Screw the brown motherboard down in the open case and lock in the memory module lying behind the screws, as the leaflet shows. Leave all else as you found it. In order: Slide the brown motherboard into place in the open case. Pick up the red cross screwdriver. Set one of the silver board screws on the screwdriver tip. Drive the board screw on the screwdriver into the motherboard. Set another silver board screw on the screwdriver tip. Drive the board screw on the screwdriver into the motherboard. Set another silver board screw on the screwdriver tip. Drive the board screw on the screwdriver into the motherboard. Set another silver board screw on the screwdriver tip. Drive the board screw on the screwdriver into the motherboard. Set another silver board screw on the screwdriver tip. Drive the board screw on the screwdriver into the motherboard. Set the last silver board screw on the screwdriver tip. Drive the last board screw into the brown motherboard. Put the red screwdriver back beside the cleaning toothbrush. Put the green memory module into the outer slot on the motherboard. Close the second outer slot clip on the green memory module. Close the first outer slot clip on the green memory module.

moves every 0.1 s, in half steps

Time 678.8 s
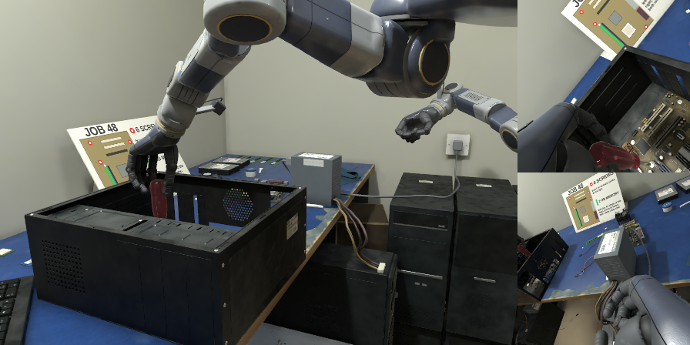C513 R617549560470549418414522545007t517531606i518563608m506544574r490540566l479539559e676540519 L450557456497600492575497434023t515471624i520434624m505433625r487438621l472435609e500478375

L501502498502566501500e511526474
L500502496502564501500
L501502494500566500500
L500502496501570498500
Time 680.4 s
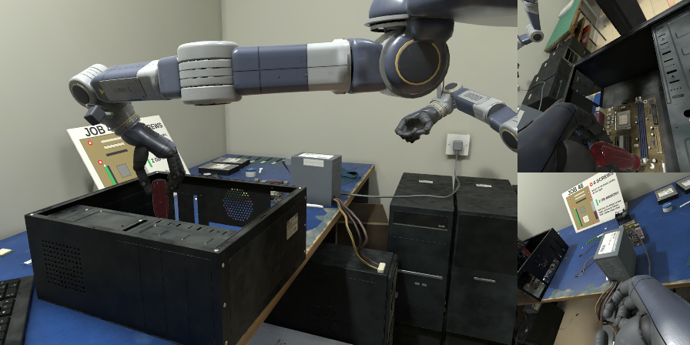C513 R617549560470549418414522545007t517531606i518563608m506544574r490540566l479539559e676540519 L450558455497600508400497495023t515471624i520434624m505433625r487438621l472435609e485500409

L501502498
Lt502462483i500522492m500516493
hold
hold
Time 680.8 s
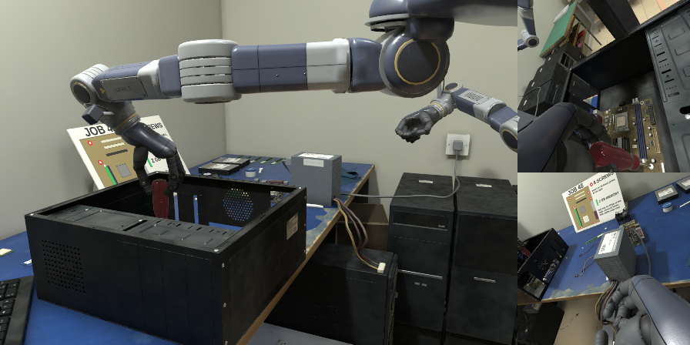C513 R617549560470549418414522545007t517531606i518563608m506544574r490540566l479539559e676540519 L450558455497600507400497497023t514471624i521434625m503432625r487438621l472435609e485499411

hold
Le499516506
hold
L501494498t506462483
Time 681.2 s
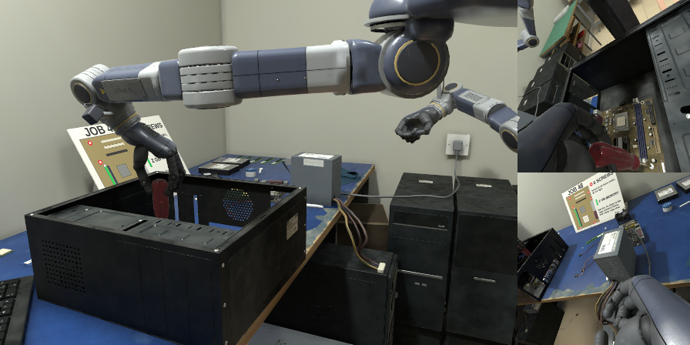C513 R617549560470549418414522545007t517531606i518563608m506544574r490540566l479539559e676540519 L450557455497600507400497497023t513471624i521434625m503432625r487438621l472435609e485501411

L501486498500496500500
L503478499500462500500e504492466
L505474498501422503500e511494418
L506474497502402501500e519504399
